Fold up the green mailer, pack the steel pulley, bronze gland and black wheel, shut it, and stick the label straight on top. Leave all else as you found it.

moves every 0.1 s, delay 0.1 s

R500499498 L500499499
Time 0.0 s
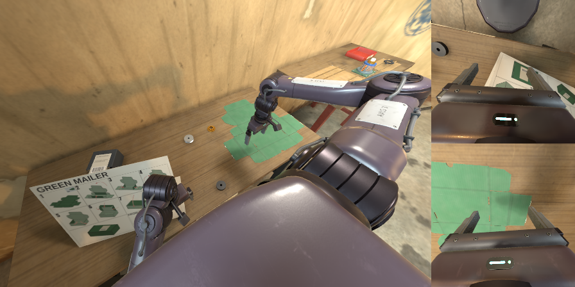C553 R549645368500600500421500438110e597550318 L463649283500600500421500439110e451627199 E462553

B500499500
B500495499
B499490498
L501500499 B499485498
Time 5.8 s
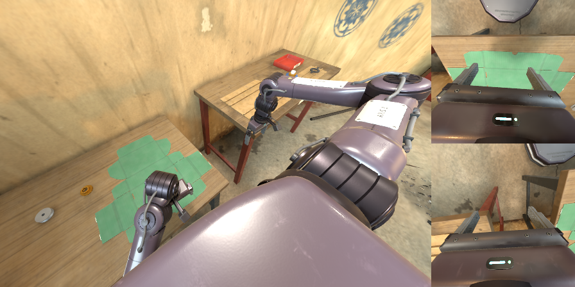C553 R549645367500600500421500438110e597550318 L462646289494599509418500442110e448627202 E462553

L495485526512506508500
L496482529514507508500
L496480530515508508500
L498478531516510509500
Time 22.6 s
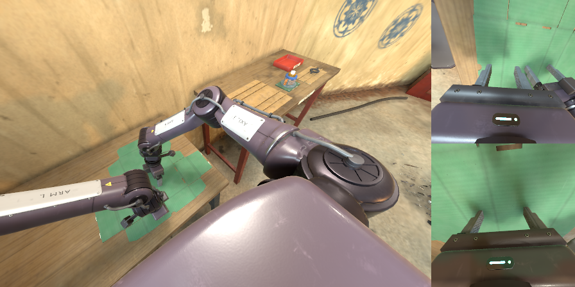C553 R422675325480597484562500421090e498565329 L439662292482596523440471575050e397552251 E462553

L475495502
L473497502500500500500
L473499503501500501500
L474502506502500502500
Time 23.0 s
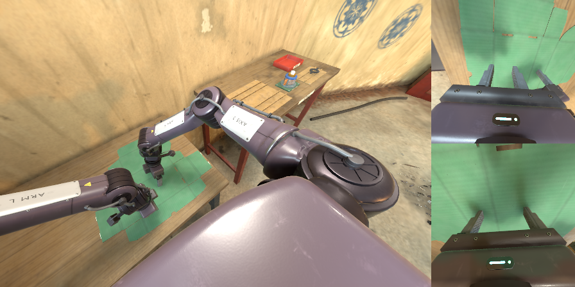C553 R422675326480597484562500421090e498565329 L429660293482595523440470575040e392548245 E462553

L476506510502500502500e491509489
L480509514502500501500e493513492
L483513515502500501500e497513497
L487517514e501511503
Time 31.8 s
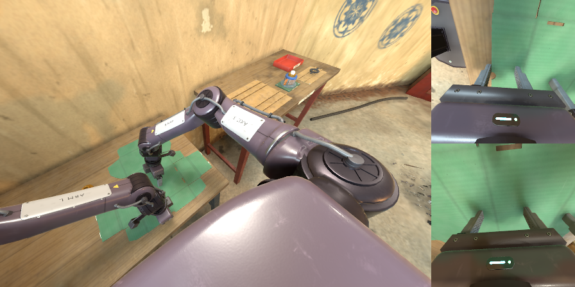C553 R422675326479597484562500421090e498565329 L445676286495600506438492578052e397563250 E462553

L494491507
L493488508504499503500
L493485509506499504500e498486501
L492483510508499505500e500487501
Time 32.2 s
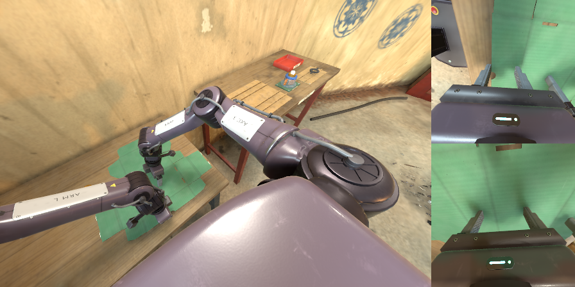C553 R422675326479597484562500421090e498565329 L444672286494600508438490578052e396562249 E462553

L491482511509499507500
L490483512509499507500
L492485510508500506500
R503514496 L493488508506500504500
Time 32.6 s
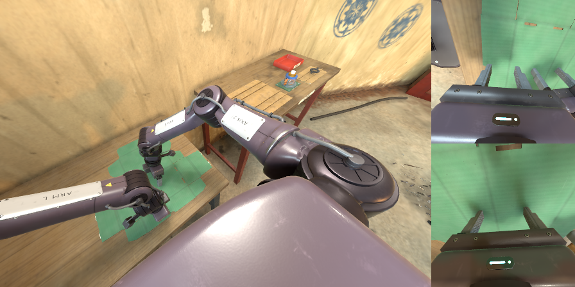C553 R422675325479597484562500421090e498565329 L442665289485597519439476576050e396556249 E462553

R502514497 L491491508503500503490
R502514498 L484492505
L478493503
L474496501501501500500
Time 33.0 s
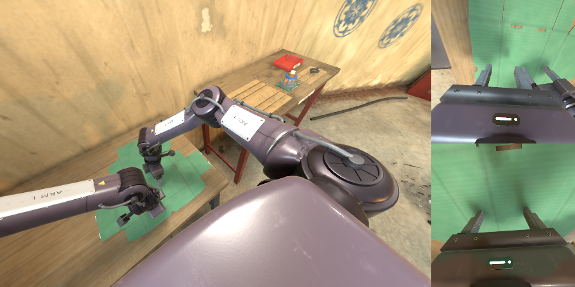C553 R422675326479597484562500421090e498565329 L436660292482596523440471575049e395553248 E462553

L473499502e488491486
L474501505501500501500
L475503509502499502500
L479508512502500502500
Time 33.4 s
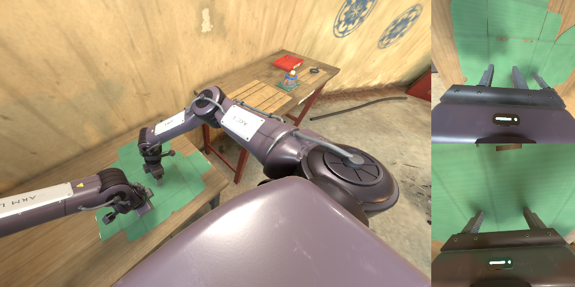C553 R422675326480597484562500421090e498565329 L424660294480595524441469574040e390550242 E462553

L482511514502500501500
L485515515
L489517513
L495512507e502512501
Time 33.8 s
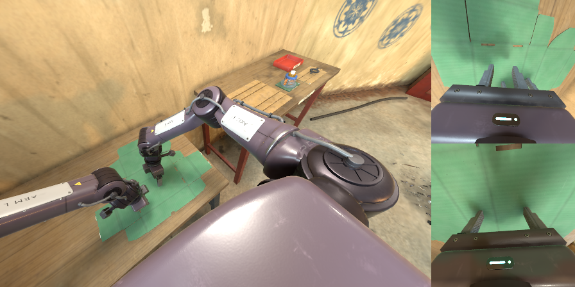C553 R422675326480597484562500421090e498565329 L417666300479594526441466573040e389552241 E462553

hold
L499500500
hold
hold
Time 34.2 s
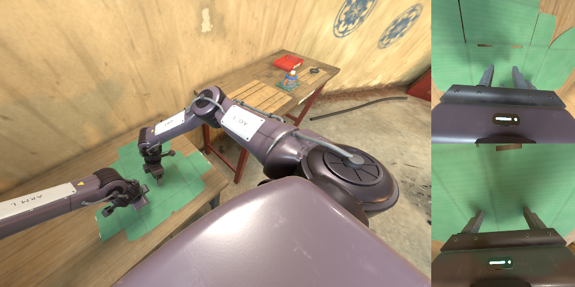C553 R422675326480597484562500421090e498565329 L416667301479594526441466574040e389555241 E462553

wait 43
L501499499
L506490492
L512481484
L517482477497500498500
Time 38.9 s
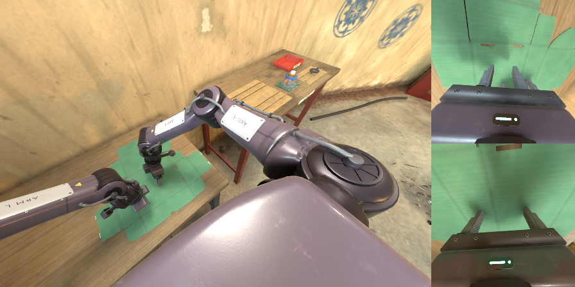C553 R422675326480597484562500421090e498565329 L418664299479594527441466573040e389554240 E462553

L520487473494500496500
L517490470493500495500e496492494
L513491470493500494500e494492491
L507495481e496495494
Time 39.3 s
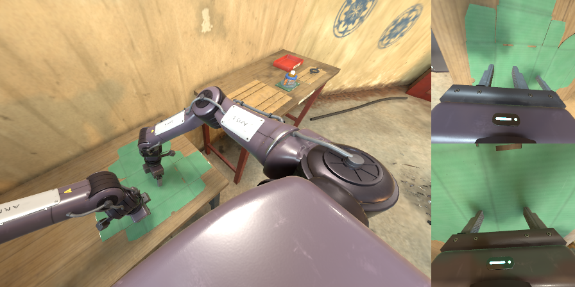C553 R422675326480597484562500421090e498566329 L426658286485597519440476576040e387551237 E462553

L502499494498500499500e499500499
hold
hold
L522504499500500500510
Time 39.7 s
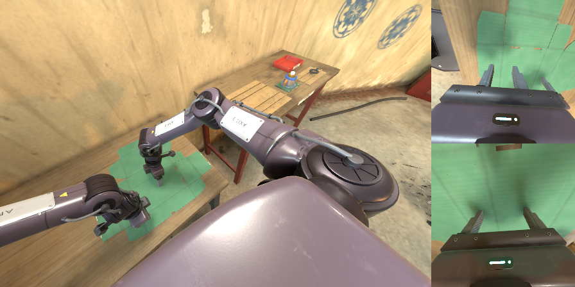C553 R422676326480597484562500421090e498566329 L427658283487598516439479576040e386551235 E462553

L543509498
L547517498e525519536
L538523500e523521530
L521528500e515521517
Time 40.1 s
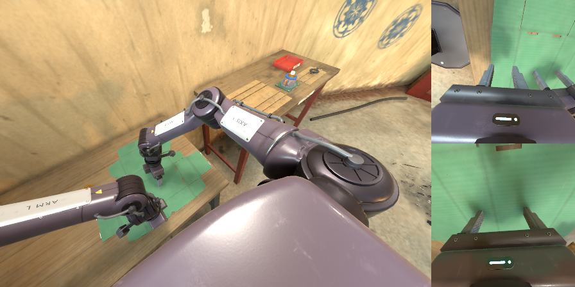C553 R422675326480597484562500421090e497565329 L444663282487598516439479576040e393555246 E462553

L504529502
L493522507500501499500
L489510512
L490496511
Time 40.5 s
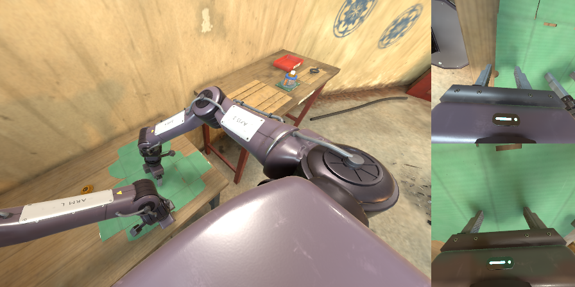C553 R422675326480597484562500421090e498565329 L445673285487598516439480577050e397563250 E462553

L493486508501500500500
L494482507503500502500
L493482509505500504500
L492484511505500504500
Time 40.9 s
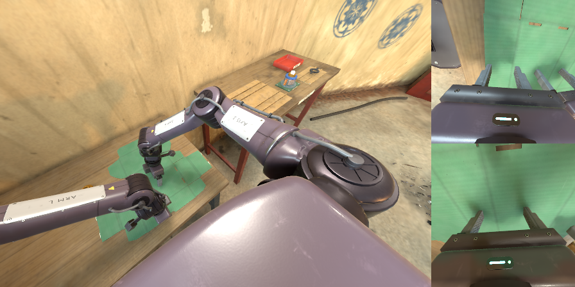C553 R422675326480597484562500421090e498565329 L442667289485597519440476576050e396560249 E462553

L489486511503500503490e498488500
L483488508e493487494
L477490504e488488487
L474494502e487491484
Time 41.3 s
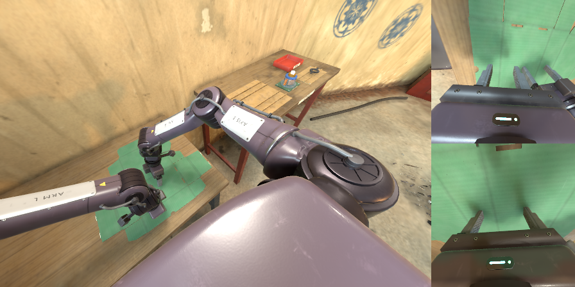C553 R422675326479597484562500421090e498565329 L436661292482596523441471575040e394555248 E462553

L473497502501500500500e488491485
L473500505502499501500e491494486
L475503508502500502500
L478507512502500502500
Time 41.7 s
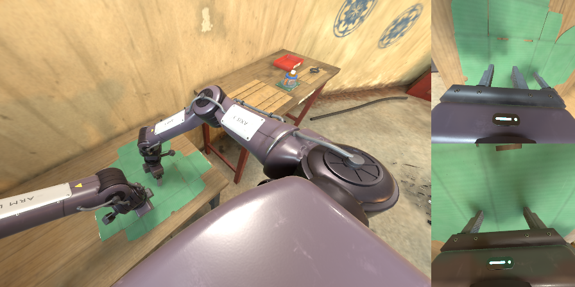C553 R422675326480597484562500421090e498565329 L425660294481595524441469574040e390551241 E462553

L481512514502500502500
L485516515
L489517514
L494511508
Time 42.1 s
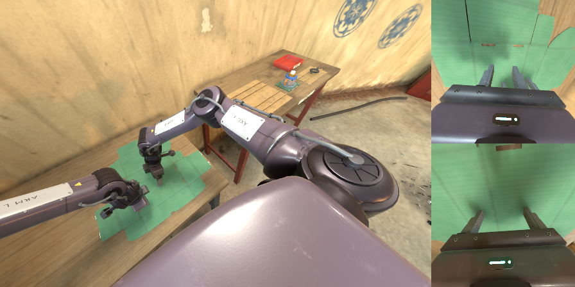C553 R422675326480597484562500421090e498565329 L417666300479594526442466574040e389553240 E462553

L498504502
hold
hold
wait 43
L501499499
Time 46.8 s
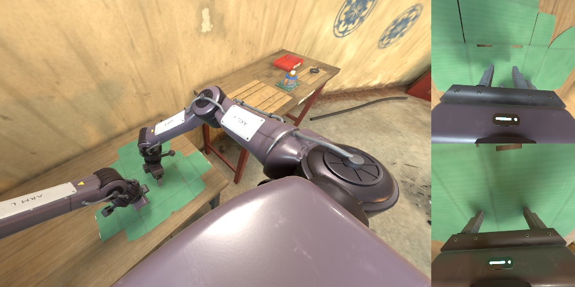C553 R422675326480597484562500421090e498565329 L416667301479594527442466574040e390555241 E462553

L506490492
L512481484500500499500e495487494
L517482477497500497500e495488494
L520487473494500496500e497493496
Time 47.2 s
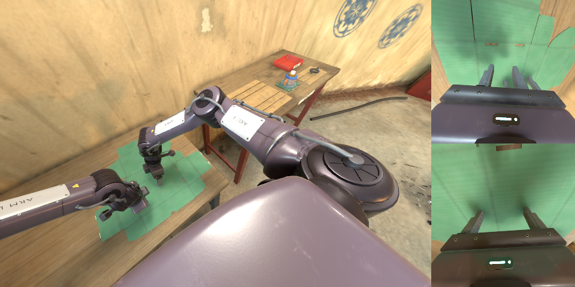C553 R422675326480597484562500421090e498565329 L420662296480594526441467574040e388552240 E462553

L517490470493500495500e496493493
L513491470493500494500
L507495481
L501499494498500499500
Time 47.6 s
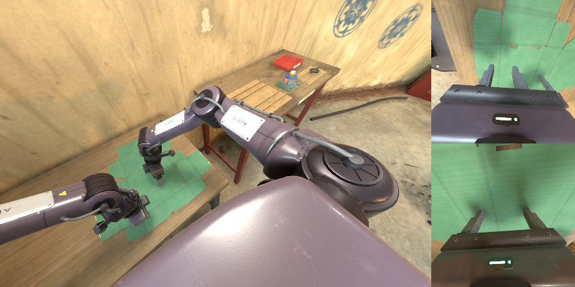C553 R422675326480597484562500421090e498565329 L427657284487598517439478577040e386549236 E462553

hold
hold
hold
hold
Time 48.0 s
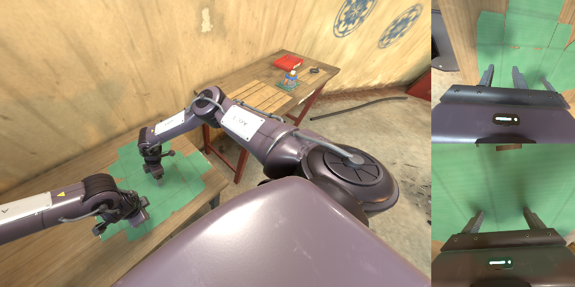C553 R422675326480597484562500421090e498565329 L427657283487598516439479577040e386549235 E462553

L521507501498500498510
L541514501495500496500
L544522501494500496500
L535528501495500496500
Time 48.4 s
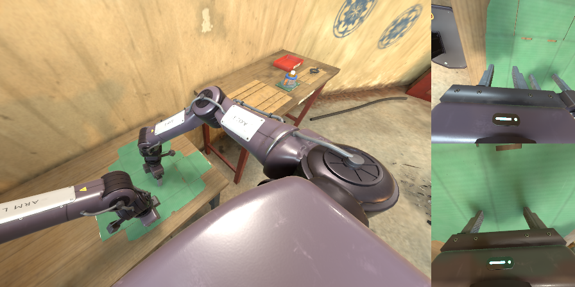C553 R422675326480597484562500421090e498565329 L439661284491599512439485578041e390552242 E462553

L519529501e515520515
L504526501
L499520501
L498514501
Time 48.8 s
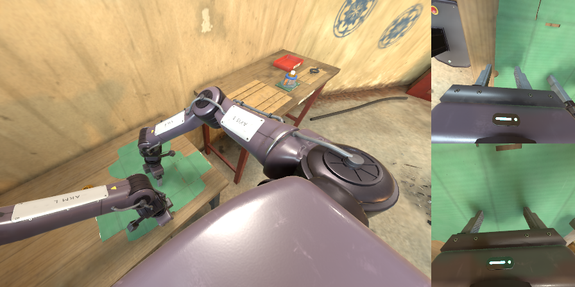C553 R422675326479597484562500421090e498566329 L446674284494599508438490578050e396562249 E462553

L496507505
R502514497 L494502507
R503514496 L491501510
R504514495 L492501510
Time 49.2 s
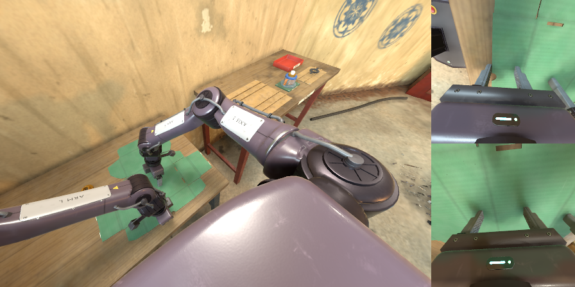C553 R422675326480597484562500421090e497566329 L444676286494600507439491578051e396564249 E462553

R504514494 L492499509
L492496509
L493493508
R504514494 L494490508
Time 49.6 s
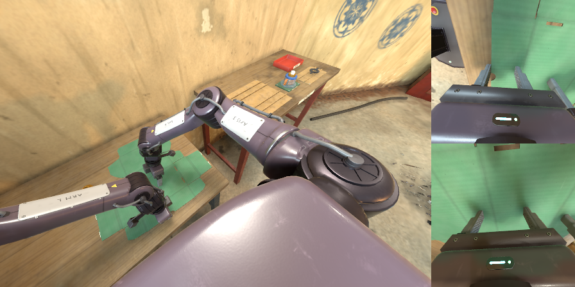C553 R422675326479597484562500421089e498566329 L444675286495600506439492579052e396563249 E462553

L493488508504499503500
L493486509506499504500
L492484510507499505500e498486501
L491483511509499507500
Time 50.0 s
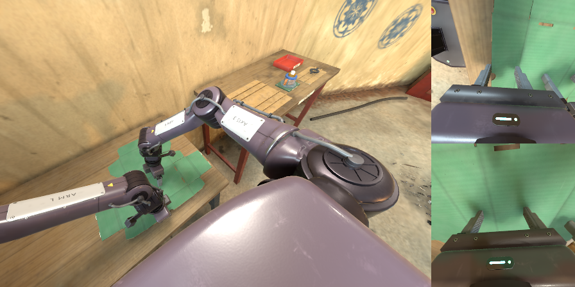C553 R422675326479597484562500421089e498566329 L443670287493599510439488578052e395561249 E462553

L490483512510500507500
L490485513509500507500
R503514496 L488488515507499505500
R502514497 L487491514504499503489
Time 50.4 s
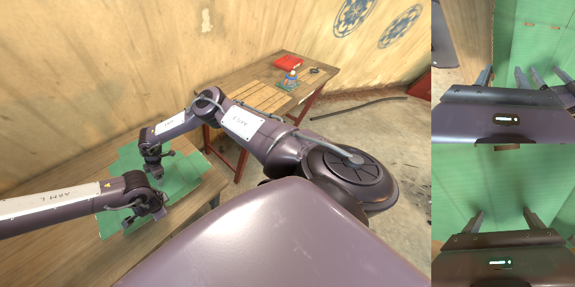C553 R422675326479597484562500421089e498566329 L441664290485597520441475576051e395556249 E462553

L481492510
L475493505502500502500
L470494503
L470496503502500501500
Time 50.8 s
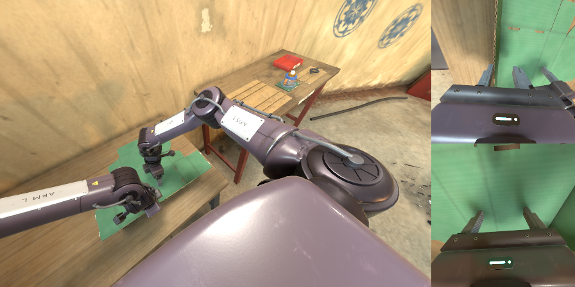C553 R422675326479597484562500421089e497566329 L433661293483596523441471575041e393553246 E462553

L471500505502500502500e492493487
L472503508502500503500
L474507513502499503500
L477511516503499502500
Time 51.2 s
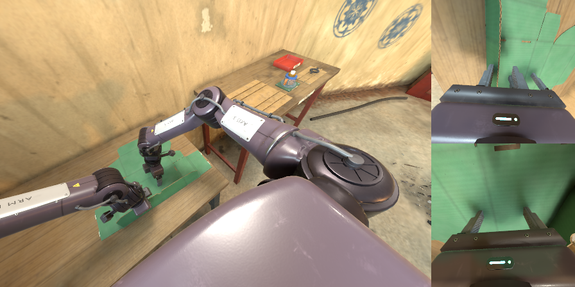C553 R422675326479597484562500421090e498565329 L422661296481595525442468575041e389550241 E462553

R502514497 L482515516
L486517513
L491512508500500501500
hold
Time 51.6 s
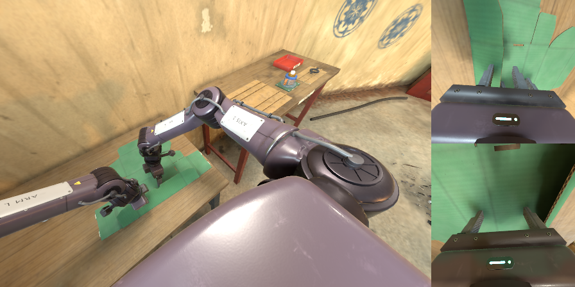C553 R422675326480597484562500421090e497566329 L417666301481594526441467574041e389554241 E462553

L494508504
hold
hold
hold
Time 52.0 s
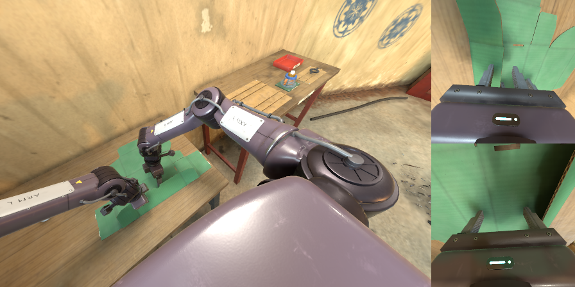C553 R421675326480597484562500421090e497566329 L416666302480595526442468574041e389554241 E462553

L495505503
hold
hold
hold
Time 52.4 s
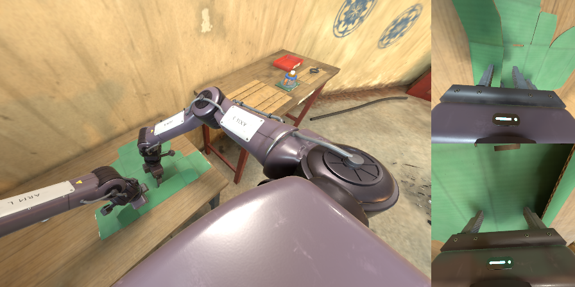C553 R421675326480597484562500421090e497566329 L416666302480595526442468574041e389554241 E462553

hold
hold
hold
hold
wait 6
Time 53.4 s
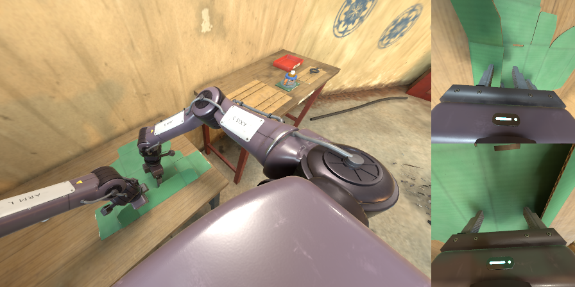C553 R421675326480597484562500421090e497566329 L416667302480595526442467574041e389554241 E462553

hold
hold
hold
hold
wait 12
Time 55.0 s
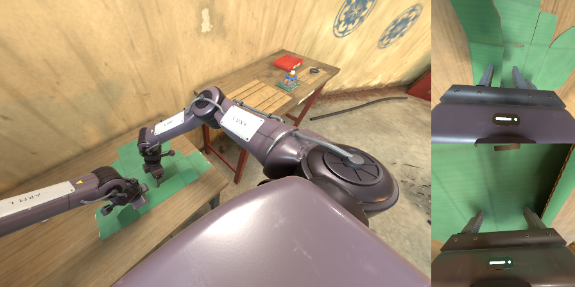C553 R422675326480597484562500421090e497566329 L416667302480595526442467574041e389554241 E462553

hold
hold
hold
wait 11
L497501501
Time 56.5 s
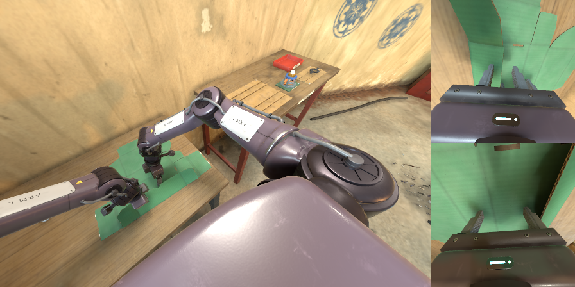C553 R422675326480597484562500421090e497566329 L416667302480595526442467574041e389554241 E462553

L503493493e498493499
L509484485e496488496
L516483477498500499500e496490494
L519486472495500496500e496491494
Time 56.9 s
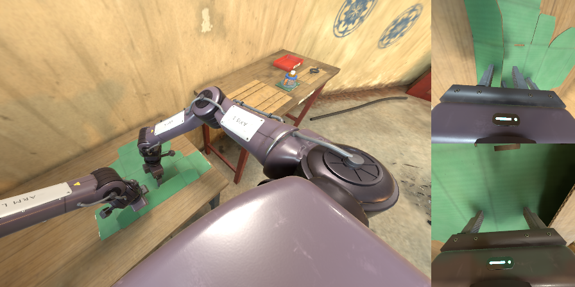C553 R422675326480597484562500421090e498566329 L419663298480594526442467574040e389552240 E462553

L517489469493500495500
L513491470493500495500
L507495481495500496500
hold
